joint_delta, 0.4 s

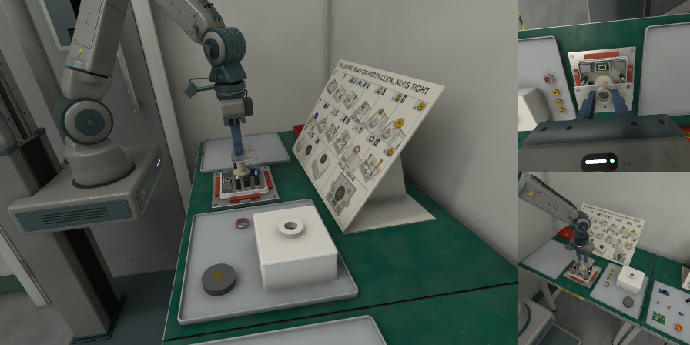R joints -37 25 -64 122 29 50 -45, 443 -112 116, 0 -1 -100, -1 100 -1, 31. Torso joints 449. Base. Camera 447 -750 376, 6 88 -47, 99 -11 -9

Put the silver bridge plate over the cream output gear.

R513509514505512488490469 B500500500
